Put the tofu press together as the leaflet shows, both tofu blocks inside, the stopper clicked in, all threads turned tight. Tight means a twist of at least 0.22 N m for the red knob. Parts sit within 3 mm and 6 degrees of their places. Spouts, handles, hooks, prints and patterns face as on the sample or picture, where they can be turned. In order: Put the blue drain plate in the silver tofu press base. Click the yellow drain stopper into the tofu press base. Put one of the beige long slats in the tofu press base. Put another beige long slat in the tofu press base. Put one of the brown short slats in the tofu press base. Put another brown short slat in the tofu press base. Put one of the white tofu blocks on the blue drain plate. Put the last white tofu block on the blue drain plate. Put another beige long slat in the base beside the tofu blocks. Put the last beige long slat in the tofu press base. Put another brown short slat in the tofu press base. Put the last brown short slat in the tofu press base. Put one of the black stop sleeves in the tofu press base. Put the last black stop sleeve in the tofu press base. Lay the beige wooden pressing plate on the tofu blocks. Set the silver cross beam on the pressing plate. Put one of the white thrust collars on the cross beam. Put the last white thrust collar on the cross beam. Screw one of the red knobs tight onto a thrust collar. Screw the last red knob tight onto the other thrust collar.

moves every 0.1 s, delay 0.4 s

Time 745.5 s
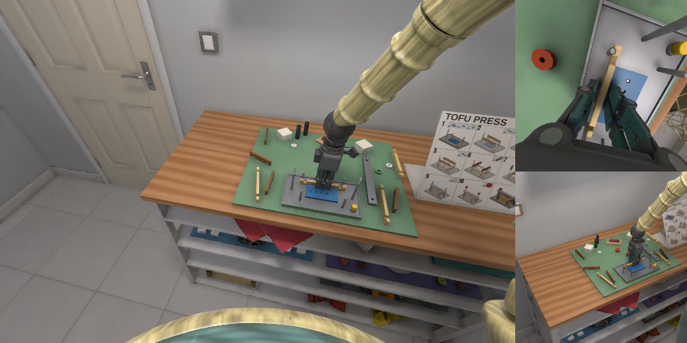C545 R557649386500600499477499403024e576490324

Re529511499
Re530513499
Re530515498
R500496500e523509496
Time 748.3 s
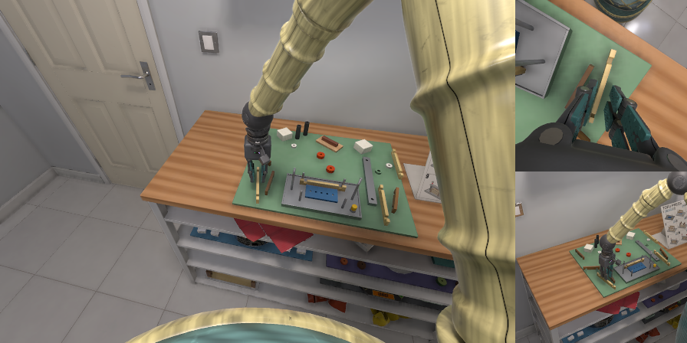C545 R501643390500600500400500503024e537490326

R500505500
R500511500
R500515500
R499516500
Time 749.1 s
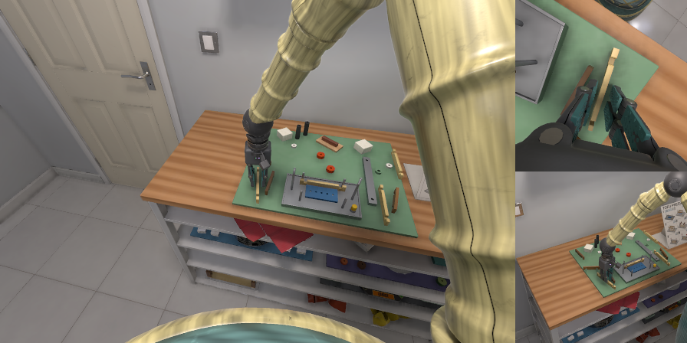C545 R501649390500600499400500503024e536493328

hold
R499500499500500500477
hold
R500500500
hold
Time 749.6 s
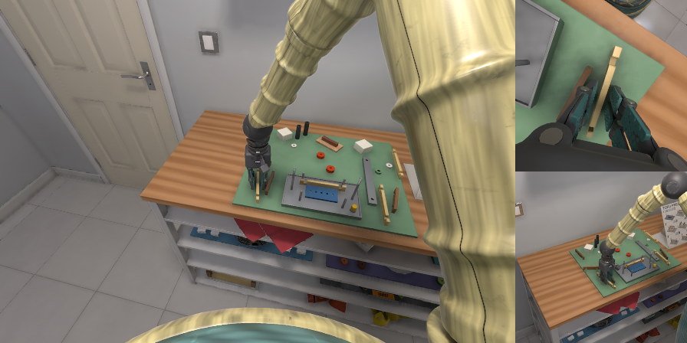C545 R501652390500600499400500503024e534495330

hold
hold
R500496500
R500489500
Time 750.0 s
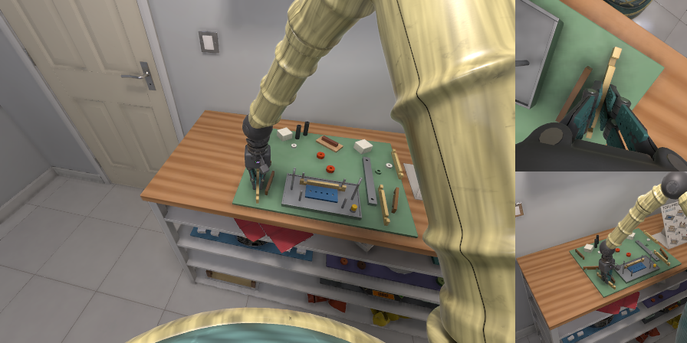C545 R501652390500600499400500503009e534495330

R501479499
R504468498
R511459495500495500500
R521454492500488500500
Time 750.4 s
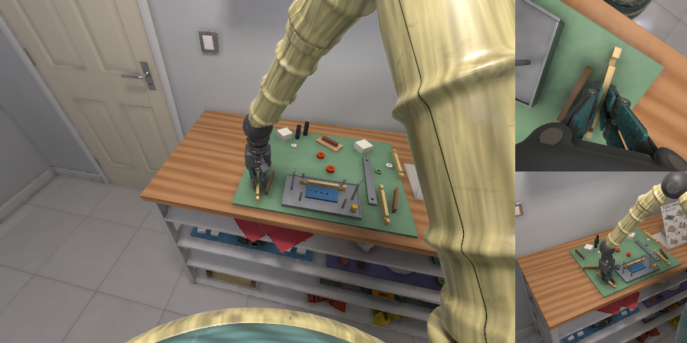C545 R501651390500600499400500503008e535495330

R532456488499479500500
R540463486499471500500e563480480
R544473485499465500500
R544481484500463500500
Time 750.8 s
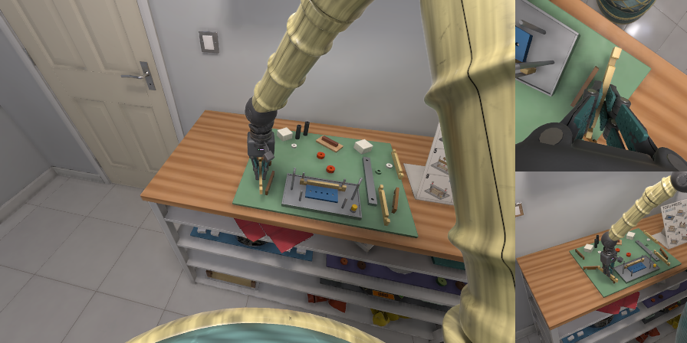C545 R504636389500600500400500498008e539487323

R544486484500463500500
R544489483500463499500
R546495483500464499500
R548504483499465499500e561513487
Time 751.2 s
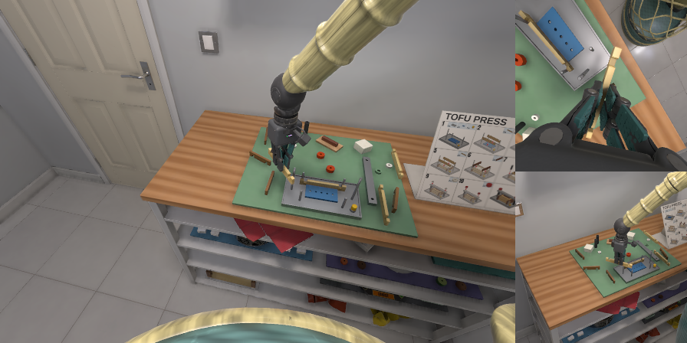C545 R521622382499600500411499454008e563477313

R542517485499471499500e552518494
R531530489500479499500
R518534494500486499500
R508530497500493500500
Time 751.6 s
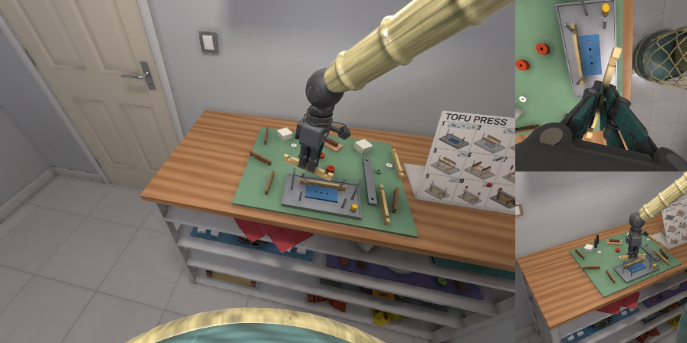C545 R541618375499600500448500414008e591477305

R503523498
R501515499
R500508500
hold
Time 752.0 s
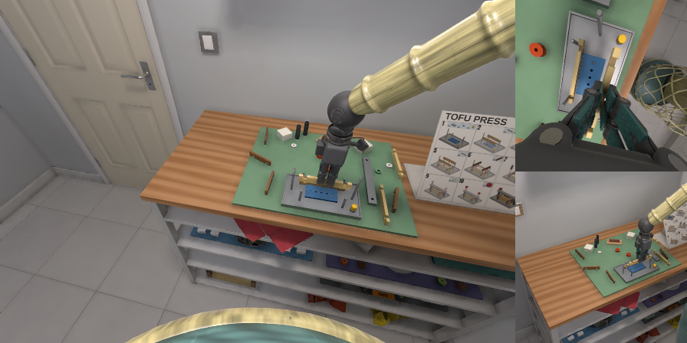C545 R552630370499600499475499403008e606485305

hold
hold
hold
hold
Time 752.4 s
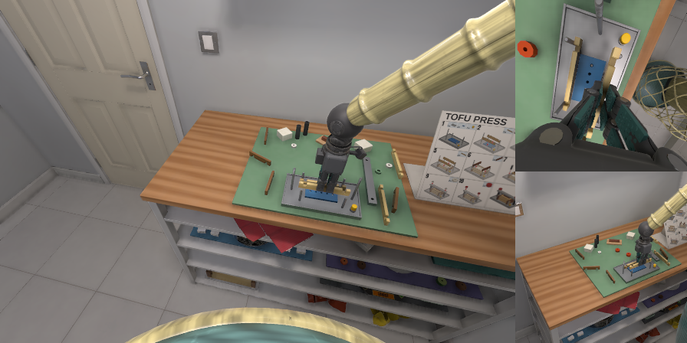C545 R553636370499600500476499403008e605488309

R500501500500499500500
R501504500
R501507499
R500511499
R499516499
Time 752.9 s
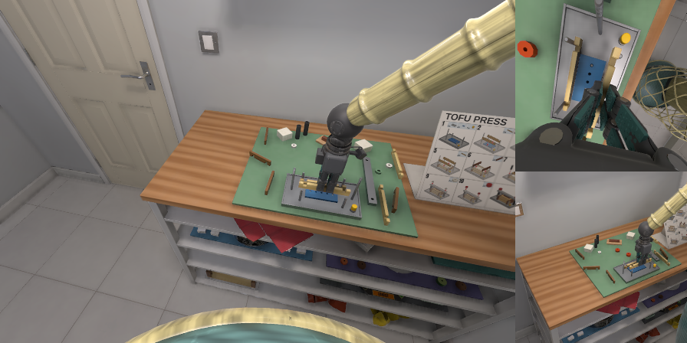C545 R553636370499600500476499403008e605488309

R499520498
R499519499e493508512
R500516499e495508511
R500511500e496505507
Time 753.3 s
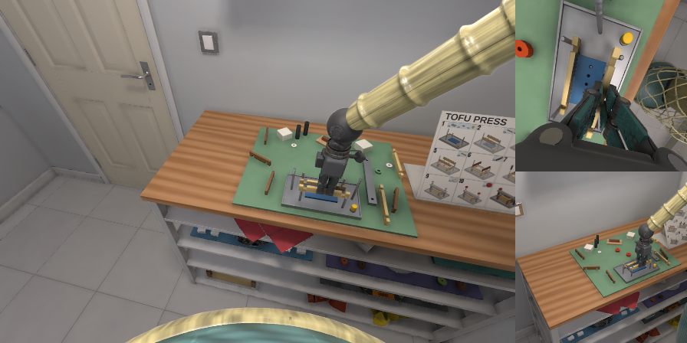C545 R553640370499600500476499403008e605489311

R500506500e497503504
Re499502502
R499500500
hold
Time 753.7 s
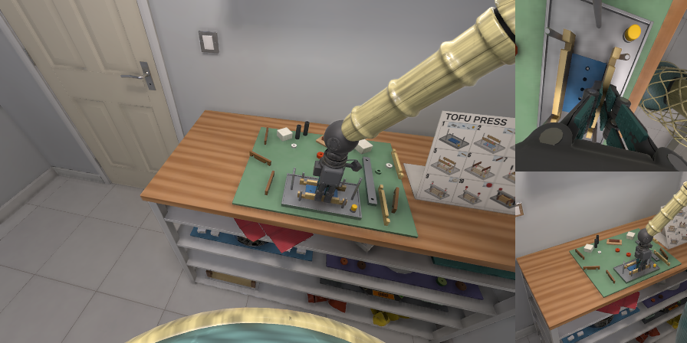C545 R553648369499600499476499403008e602493316

hold
R500500500500500500521
hold
hold
hold
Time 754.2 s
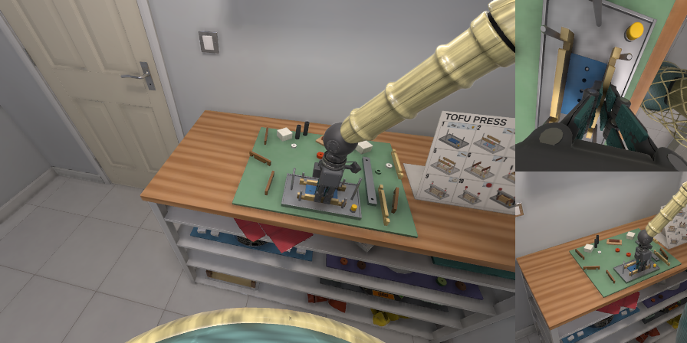C545 R553649369499600500476499403008e601494318

R499498500
R499492500
R499484500
R498472500
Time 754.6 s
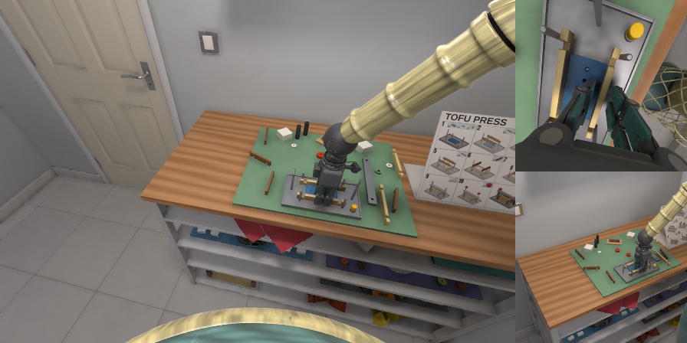C545 R553649369499600500476499403030e601494317

R494461502500497500500e512487479
R485454507500488499500e514491481
R476453513500478500500e512497488
R468462517500470500500e506504500
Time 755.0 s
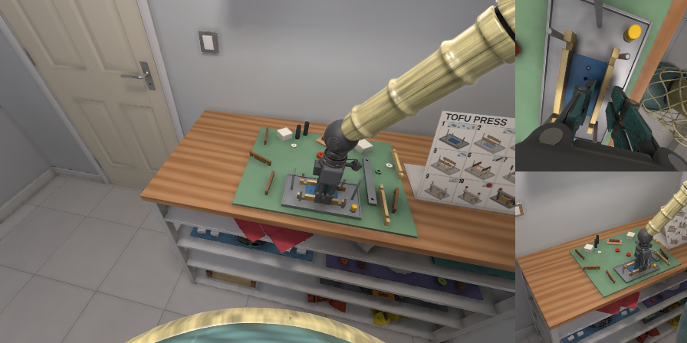C545 R553646369499600500476499403030e602492315

R463473519500465500500e501511512
R462485520500463500500e496517520
R462492520500462500500e492519524
R463499519500463500500e489522527
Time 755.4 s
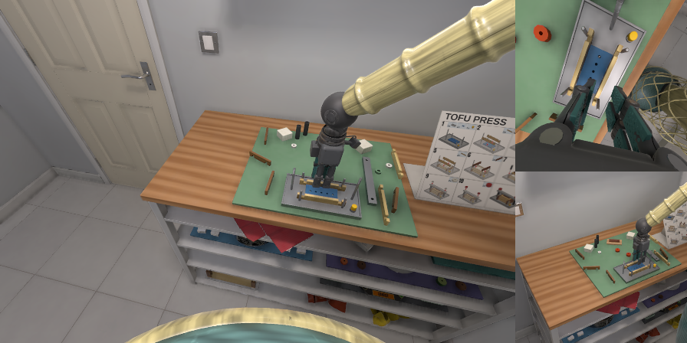C545 R547627373499600500494500400030e607487308

R462505519500463500500e487524529
R463517519500463500500
R467527518500465500500
R475536513500471501500
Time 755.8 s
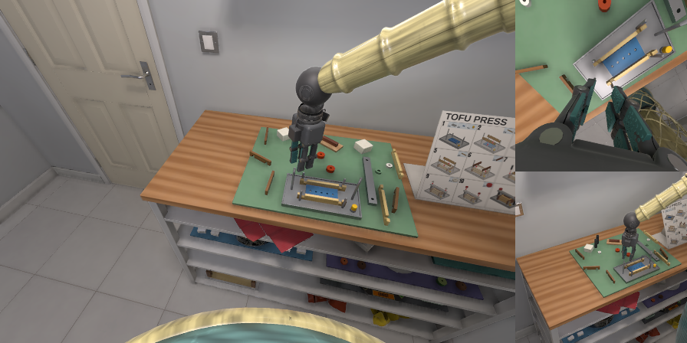C545 R532619381500600500547500411030e606493315

R484540508501478501500
R492536504501487501500e493524518
R496529501501494500500e496517512
R499520500
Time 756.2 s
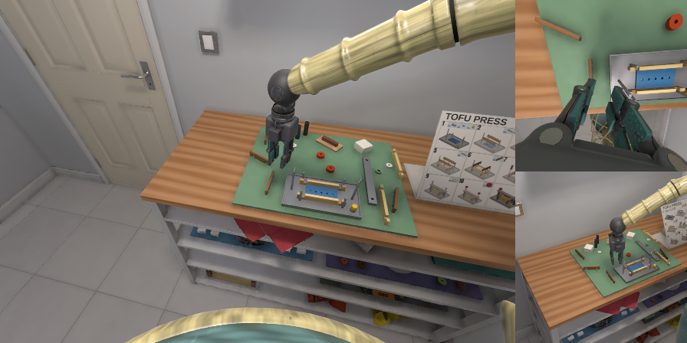C545 R516625390501600499586499449030e598505328

R500512500
hold
R500501500
hold
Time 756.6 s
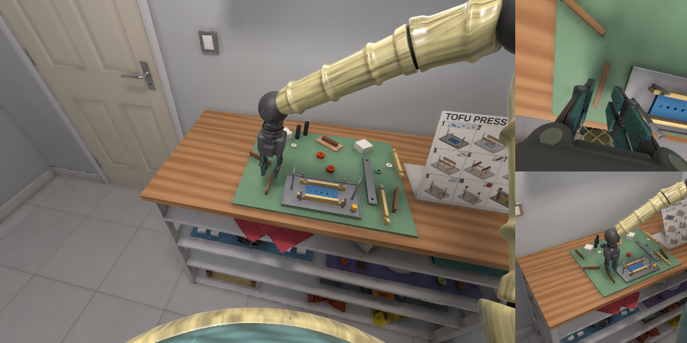C545 R512640392500600500595500470030e594515337

hold
R500506499
R500512499
R500515500
R499515500
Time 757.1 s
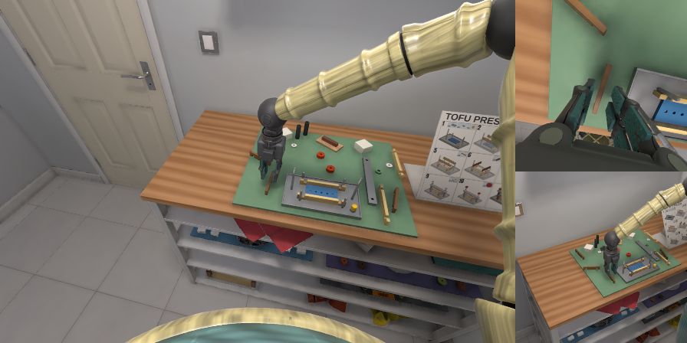C545 R512643393500600500595500470030e594517338

R499512500
R500507500
R500503500
hold
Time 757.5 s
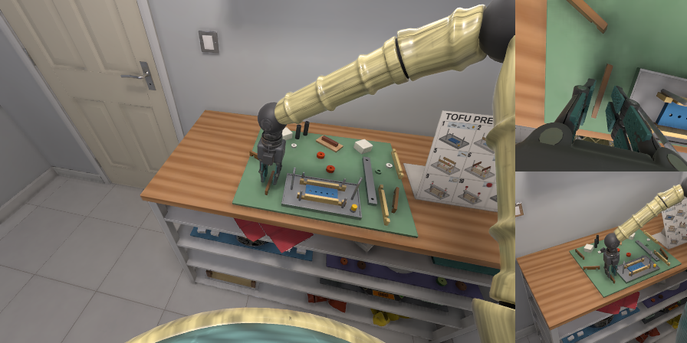C545 R512648393500600500595500470030e593518339

hold
hold
R500500500500500500471
hold
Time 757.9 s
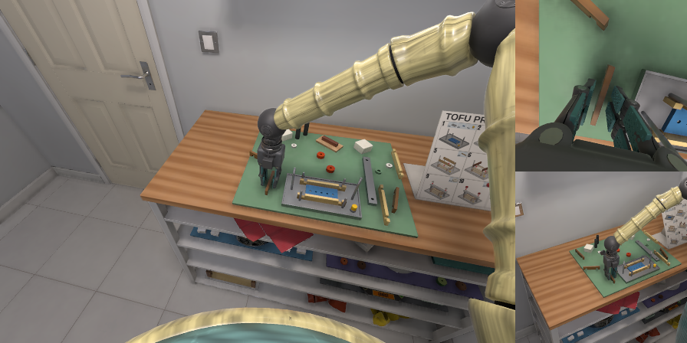C545 R511651393500600500595500470030e592520341

hold
hold
hold
hold
R500496500
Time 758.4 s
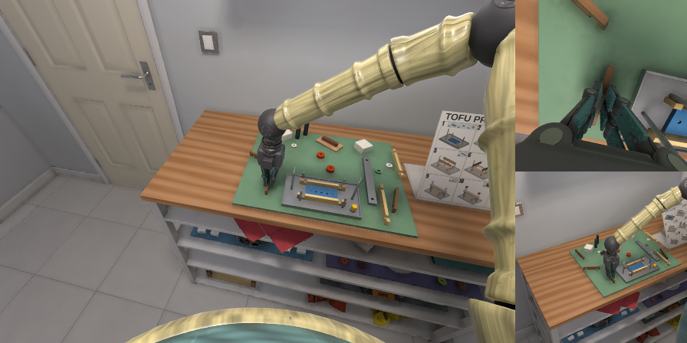C545 R512651393500600500595500470009e592520341

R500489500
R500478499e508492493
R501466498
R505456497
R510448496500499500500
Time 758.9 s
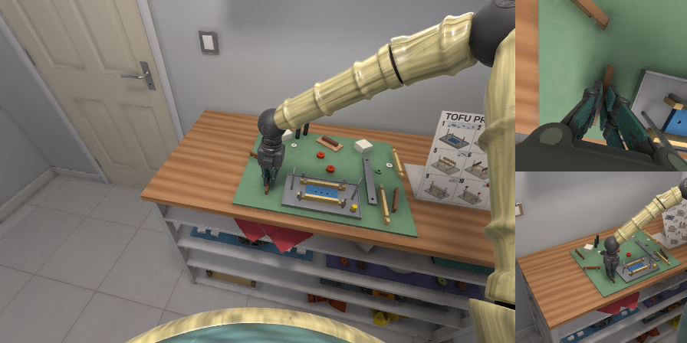C545 R512651393500600500595500470008e592520340

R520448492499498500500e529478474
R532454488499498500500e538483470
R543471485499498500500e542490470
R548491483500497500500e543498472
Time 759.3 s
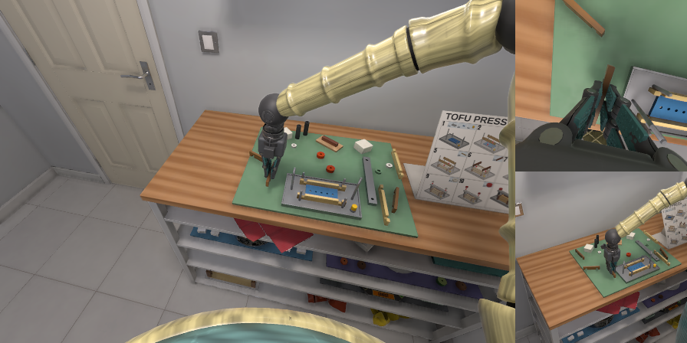C545 R513637392500600500595500470009e596513335

R543511485e536505480
R532528489499498499500e523512493
R519535493
R509533497500499499500
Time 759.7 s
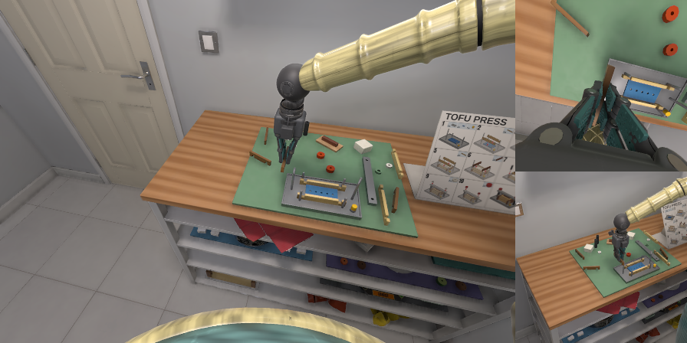C545 R525618387499600500596501472008e610505322

R503524498
R501515499
R500508500
hold
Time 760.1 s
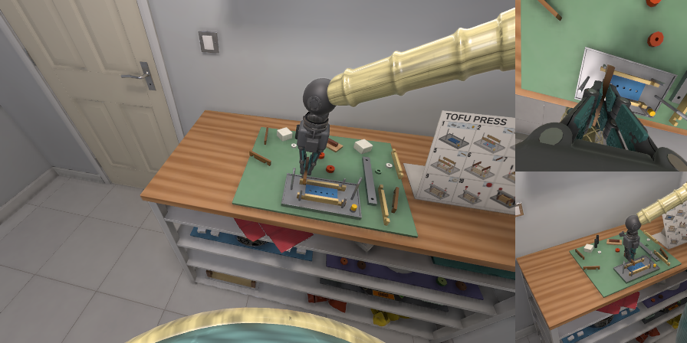C545 R539628382500600500597500475008e621509317

hold
hold
hold
hold
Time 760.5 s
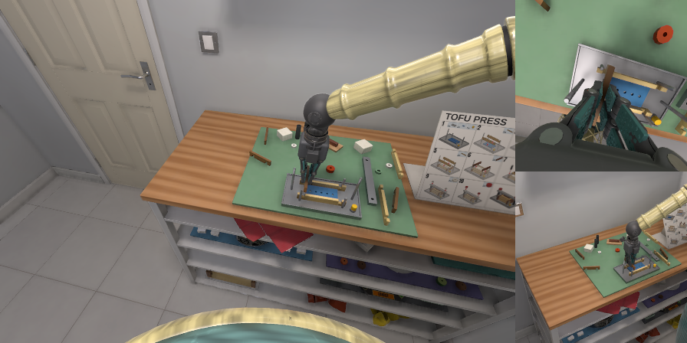C545 R541636381500600500597500476008e621512320

R500505500
R500510499
R499514500
R499514500500501500500e500509506
R499514500e500509506
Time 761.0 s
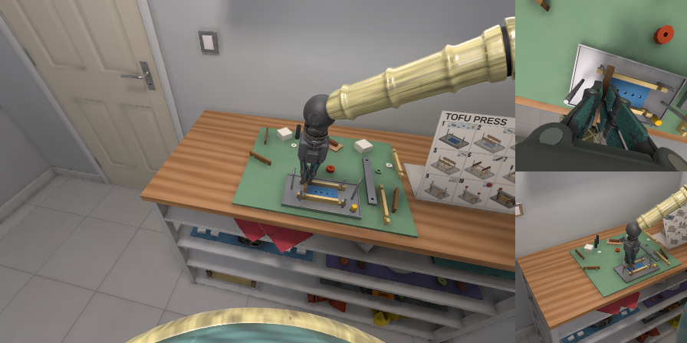C545 R541636381500600500597500476008e621512320

R499514500500502501500
R499513500
R499512500
R499509500
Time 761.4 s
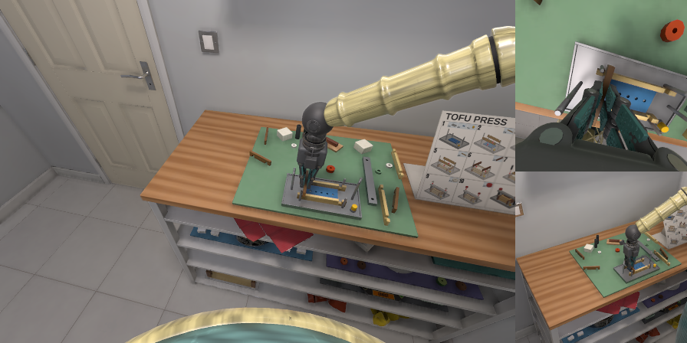C545 R541642381500600500597500475008e620515322

R499506500
hold
hold
R500500500
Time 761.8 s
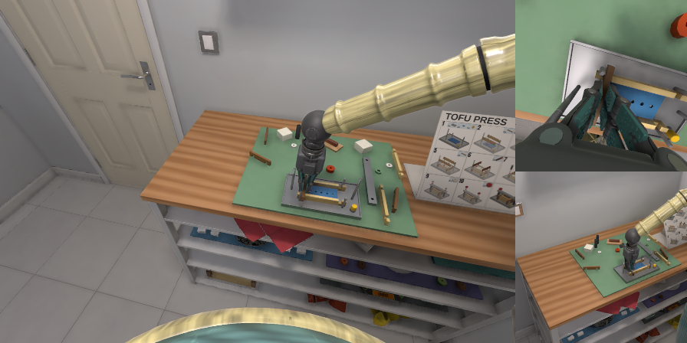C545 R540647381499600500597501474008e619517325

hold
R500500500500500500511
hold
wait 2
R499498500
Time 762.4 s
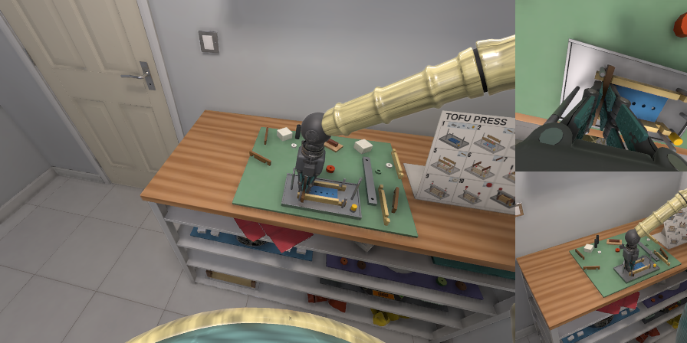C545 R540649381499600500596501474008e619518325

R499492500
R500484499
R503472499
R507461499e513485481
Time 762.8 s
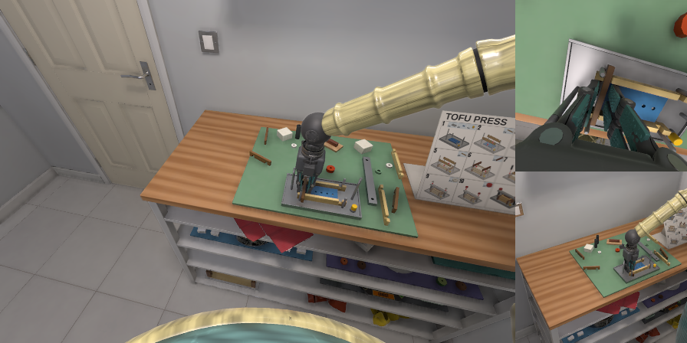C545 R540649381499600500597501474020e619518325

R518455497500502500500e522485472
R530455496500503500500e529486465
R543464494500504500500e535492462
R552476494500504500500e538499462
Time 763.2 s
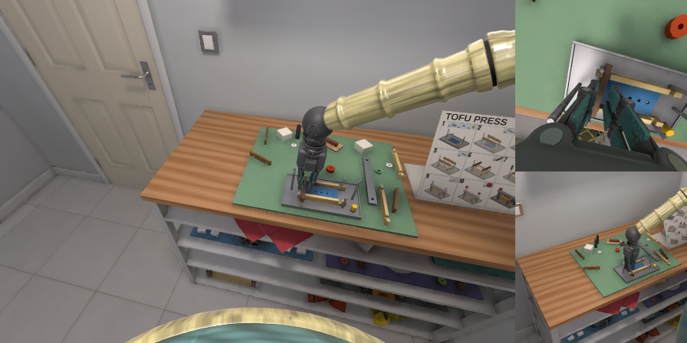C545 R541642381499600500597501474020e620514322

R557488493499504499500e539506463
R560495493499505499500e537511464
R560498493500505499500e536513463
R560499492500505499500e534514463
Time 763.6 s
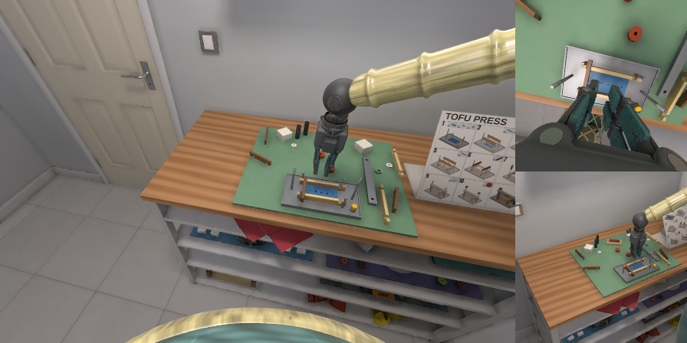C545 R553624380499600501595501470020e632509308

R560501492499505499500e531516465
R559505493499505499500e529519466
R556514493500505499500
R551524494500504499500
